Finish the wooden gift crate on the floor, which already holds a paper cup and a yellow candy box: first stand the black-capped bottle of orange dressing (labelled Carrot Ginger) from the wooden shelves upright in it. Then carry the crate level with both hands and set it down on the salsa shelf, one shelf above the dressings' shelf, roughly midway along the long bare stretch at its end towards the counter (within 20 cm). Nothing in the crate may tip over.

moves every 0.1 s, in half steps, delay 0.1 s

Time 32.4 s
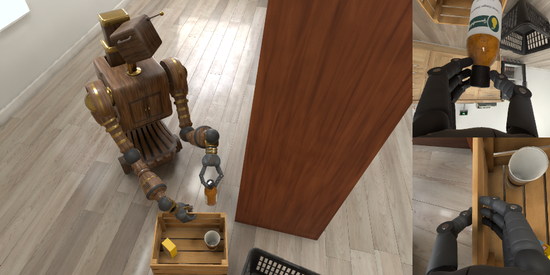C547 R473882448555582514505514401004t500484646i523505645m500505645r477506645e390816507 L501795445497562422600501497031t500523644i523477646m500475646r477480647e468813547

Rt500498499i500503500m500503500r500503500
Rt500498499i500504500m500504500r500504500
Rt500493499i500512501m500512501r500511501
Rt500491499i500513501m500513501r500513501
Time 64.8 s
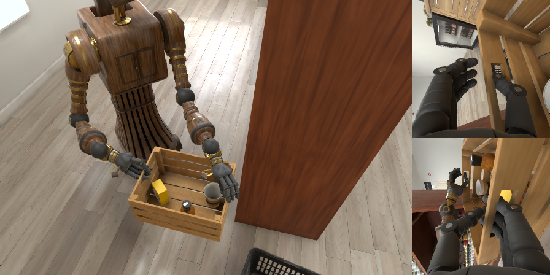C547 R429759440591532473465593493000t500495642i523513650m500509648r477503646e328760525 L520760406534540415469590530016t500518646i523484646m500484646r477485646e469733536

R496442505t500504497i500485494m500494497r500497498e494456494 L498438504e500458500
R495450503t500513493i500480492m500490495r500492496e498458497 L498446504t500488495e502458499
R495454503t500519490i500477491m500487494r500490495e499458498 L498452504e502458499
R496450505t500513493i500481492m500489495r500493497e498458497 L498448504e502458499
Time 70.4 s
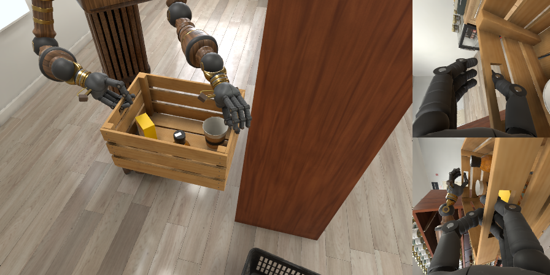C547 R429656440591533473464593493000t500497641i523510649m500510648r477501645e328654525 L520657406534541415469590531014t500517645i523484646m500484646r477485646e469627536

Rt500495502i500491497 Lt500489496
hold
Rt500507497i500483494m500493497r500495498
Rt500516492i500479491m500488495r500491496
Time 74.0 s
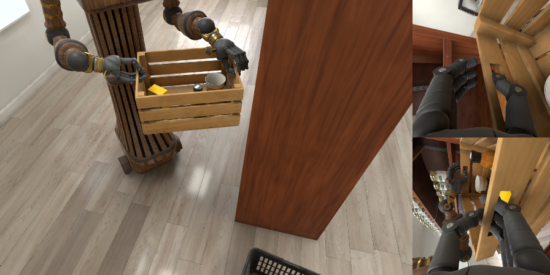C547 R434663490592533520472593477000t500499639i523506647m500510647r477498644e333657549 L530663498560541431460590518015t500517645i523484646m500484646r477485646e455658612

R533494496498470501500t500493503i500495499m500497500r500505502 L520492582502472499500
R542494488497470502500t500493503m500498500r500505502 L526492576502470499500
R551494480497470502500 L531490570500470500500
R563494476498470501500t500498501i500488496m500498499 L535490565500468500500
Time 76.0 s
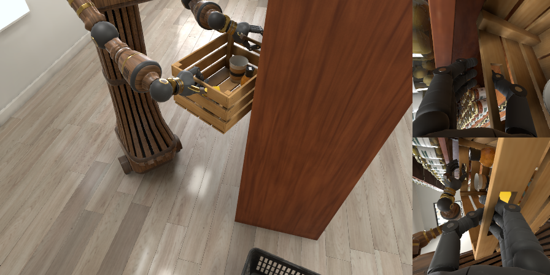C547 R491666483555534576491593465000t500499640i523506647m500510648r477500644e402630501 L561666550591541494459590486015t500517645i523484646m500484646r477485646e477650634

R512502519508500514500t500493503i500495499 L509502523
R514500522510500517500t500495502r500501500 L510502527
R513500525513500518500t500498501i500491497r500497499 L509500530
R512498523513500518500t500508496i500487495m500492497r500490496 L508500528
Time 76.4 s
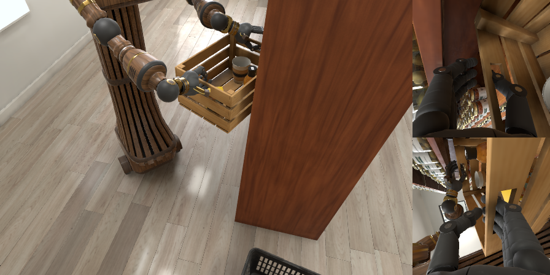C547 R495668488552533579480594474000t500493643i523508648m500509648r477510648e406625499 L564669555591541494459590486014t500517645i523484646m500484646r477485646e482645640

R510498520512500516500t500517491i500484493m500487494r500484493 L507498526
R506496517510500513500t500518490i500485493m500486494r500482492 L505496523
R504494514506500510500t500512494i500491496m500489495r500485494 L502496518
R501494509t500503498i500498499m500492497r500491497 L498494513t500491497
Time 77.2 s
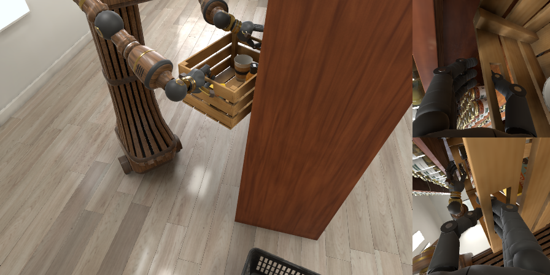C547 R498669492548531582470594482000t500494642i523502646m500509648r477512649e409619497 L567669560591541494459590486013t500515644i523484646m500484646r477485646e486641645

Rt500500501m500497499r500491497 Lt500493498
Rt500509496i500494498m500492497r500486495 Lt500493498
Rt500518491i500489495m500488494r500481492 Lt500499498i500495500m500495500r500494500
Rt500518490m500487494r500481492 Lt500501498i500494500
R497494499t500510495i500494497m500491496r500486494 L497494502t500502498
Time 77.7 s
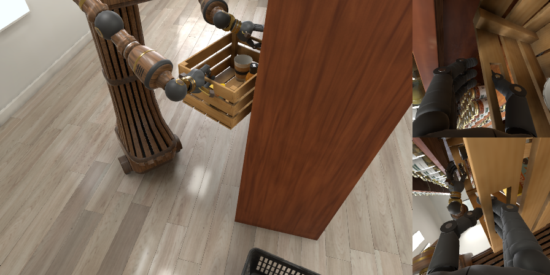C547 R498669492548531582470594482000t500497641i523499645m500508647r477510648e409619497 L567669560591541494459590486016t500516644i523483646m500483646r477483646e486640645

Rt500501500i500499500m500493498r500491497 Lt500502499
Rt500494502i500503502m500496499r500495499 Lt500502500i500494501
Rt500493502i500503502m500497499r500495499 Lt500503500
Rr500494498 Lt500503501i500493502
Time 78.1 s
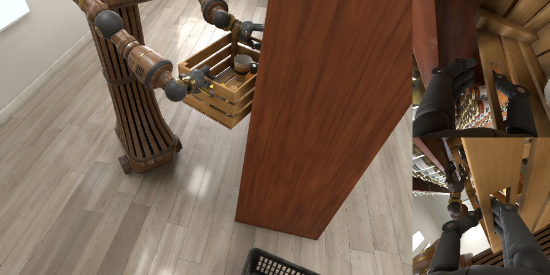C547 R498669492548531582470594482000t500497641i523500645m500510648r477510648e409618496 L567669560591541494459590486022t500519643i523483646m500480646r477480646e486640645

Li500492502
Rt500507497i500494497m500493498r500486495 Lt500502501i500492501m500499500
Rt500516492i500489495m500488495r500481493 Li500492501
Rt500519490i500488494m500487494r500480492
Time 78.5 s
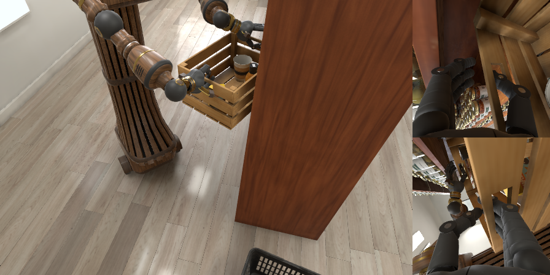C547 R497669492548531582470594482000t500494642i523502646m500508647r477513649e409618496 L566669560591541494459590486025t500522644i523481647m500479646r477479646e486640645

Rt500512493i500492496m500489495r500483493 Lt500501501i500492501
Rt500503498i500498499m500492497r500489496 Li500492501
Rt500496501i500502501m500495498r500495498
Rt500493503i500504502m500497499r500497499 L491496501t500502500i500489500m500498500r500497500
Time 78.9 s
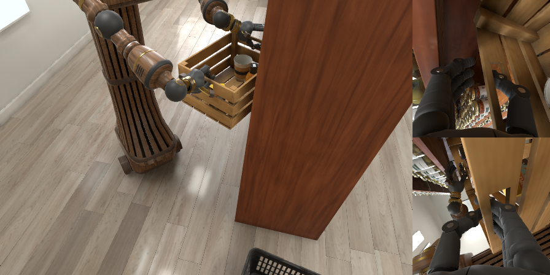C547 R498669492548531582470594482000t500497640i523499645m500509648r477509647e409618496 L566669560591541494459590486026t500523645i523480647m500479646r477479646e486640645

R498492501t500494502m500498499 L476496503
Rr500493498 L463496504i500490500
R500490500t500501500i500497499m500496499r500489497 L455496507i500498500
Rt500511495i500492496m500491496r500484494 L450492507i500505500
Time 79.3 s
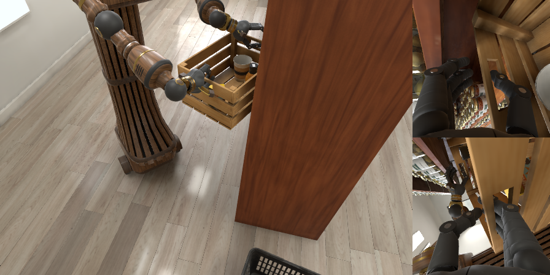C547 R498668492548531582470594482000t500492642i523503647m500509647r477514649e409618497 L559668560591541494459590486030t500524645i523470647m500477646r477477646e480642646

R498492501t500519490i500487494m500486494r500480492 L452486506i500507500
Ri500488494r500480492 L455486492498502504500
Rt500509495i500493497m500490496r500485494 L458492470495508510500
Rt500501500i500499500m500493498r500491497 L460494442492516517500
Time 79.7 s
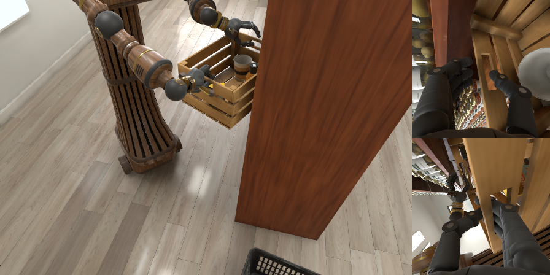C547 R498668492548531582470594482000t500499640i523497644m500510647r477508647e409619497 L551666559590543492456589485030t500524645i523476647m500477646r477477646e473645646

Rt500494502i500503502m500496499r500495499 L459490422490522522500
Rt500493502i500503501m500497499r500496499 L459480410485526526500
Ri500501500 L461472409481528526500
Rt500497501 L462466411481530526500
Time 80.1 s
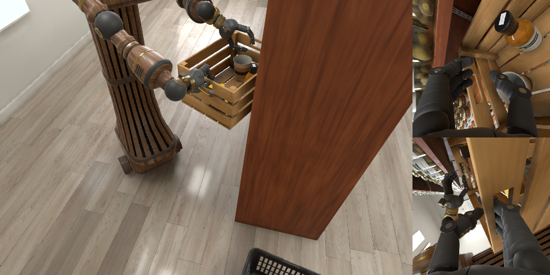C547 R497668492548531582470594482000t500493642i523503646m500509648r477513649e409619497 L541663538576557470437577487030t500525645i523477647m500477646r477477646e470651635

Rt500506497i500494497m500493497r500487495 L458462413480530529500
Rt500515493i500490495m500488495r500482493 L451462420483532534500
Rt500519490i500488494m500486494r500480492 L438464430489538540500
Rt500514493i500491496m500488495r500483493 L423472451497542542500
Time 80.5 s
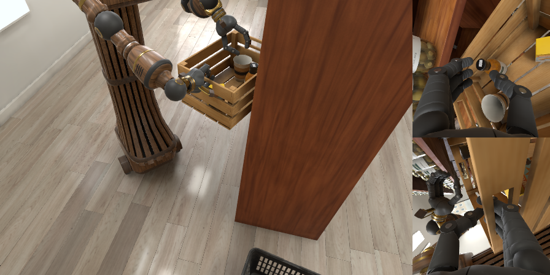C547 R497668492548531582470594482000t500497640i523500645m500508647r477511648e409619497 L531656521554567449420560494030t500525645i523477647m500477646r477477646e476652627

Rt500505498i500496499m500491497r500488496 L408488479507542542500
Rt500497501i500501501m500494498r500493498 L397502505514542538500
Rt500493503i500504502m500497499r500496499 L396510522516540530500
Rt500494502 L398516530516540526500
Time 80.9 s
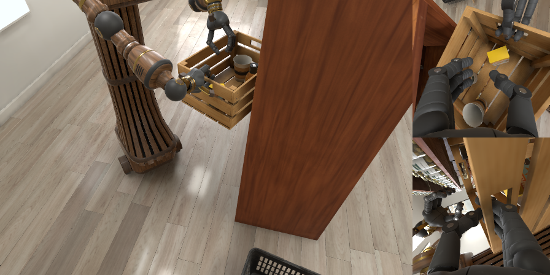C547 R497668492548531582470594482000t500497641i523500645m500510648r477510648e409619497 L510655517516580443409535524030t500525645i523477647m500477646r477477646e486649624

L400518536515540524500
Rt500501499i500497499m500496498r500489496 L405516537511536521500
Rt500510495i500492497m500491496r500485494 L414512536509532518500
Rt500518490i500488494m500486494r500480492 L435514528506526513500
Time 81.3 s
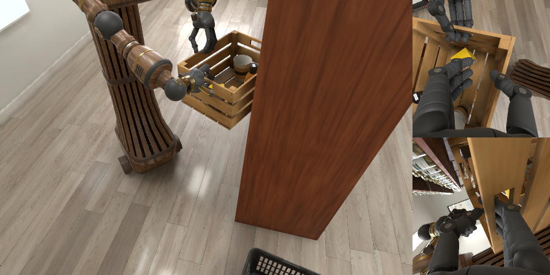C547 R497668492548531582470594482000t500494642i523502646m500508647r477512648e409619497 L486659525484586451417516554030t500525645i523477647m500477646r477477646e480651626

L461518517502514508500
Rt500509495i500493497m500490496r500486495 L483516510502506503500
Rt500501499i500499500m500493497r500491497
Rt500494502i500504502m500496499r500496499
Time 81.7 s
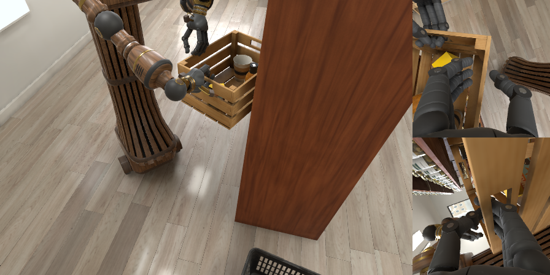C547 R497668492548531582470594482000t500499640i523498644m500510648r477508647e409619497 L481662527478586453421512560030t500525645i523477647m500477646r477477646e475652628

Rt500493502i500504502m500497499r500496499
Rt500495502
hold
Rt500506498i500494498m500493498r500487496
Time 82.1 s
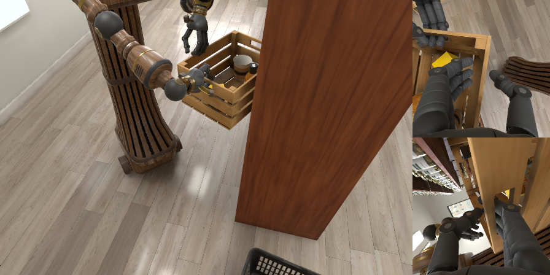C547 R497668492548531582470594482000t500493642i523503646m500509647r477513648e409619497 L481662527478586453421512560030t500525645i523477647m500477646r477477646e475652628

Rt500515492i500490495m500488495r500482493
Rt500518490i500488494m500486494r500480492 L498498504
Rt500513493i500491496m500488495r500483493
Rt500505498i500497499m500492497r500489496
Rt500498501i500502501m500495498r500494498
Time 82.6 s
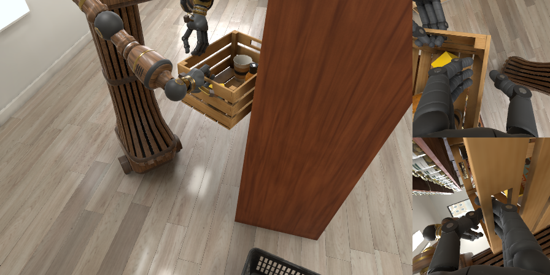C547 R497668492548531582470594482000t500499640i523497643m500509647r477508647e409619497 L481662527478586453421512559030t500525645i523477647m500477646r477477646e475652628

Rt500493503i500504502m500498499r500496499 L499502503
Rr500495499 L499514503
L499526506
Rt500501499i500497499m500496498r500490497 L500536507
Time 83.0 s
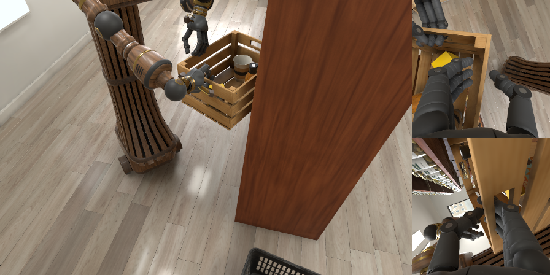C547 R497668492548531582470594482000t500494642i523503646m500509648r477512648e409619497 L481663527478586453421512560030t500525645i523477647m500477646r477477646e475652629

Rt500510495i500492497m500491497r500485495 L501538506
Rt500518490i500488494m500486494r500480492 L500536504
L498528504
Rt500509495i500493497m500490496r500485494 L498516504
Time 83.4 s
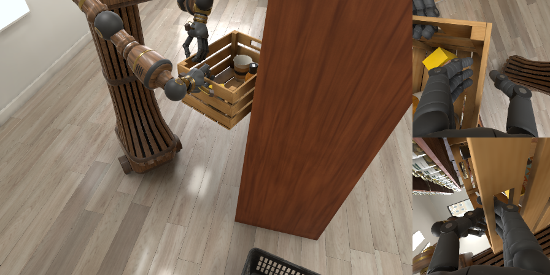C547 R497668492548531582470594482000t500497641i523500645m500508647r477511648e409619497 L481672528478586453421512560030t500525645i523477647m500477646r477476646e471652632

Rt500501499i500500501m500493497r500492497
Rt500494502i500504502m500496499r500496499
Rt500493503i500504502m500497499r500496499
hold
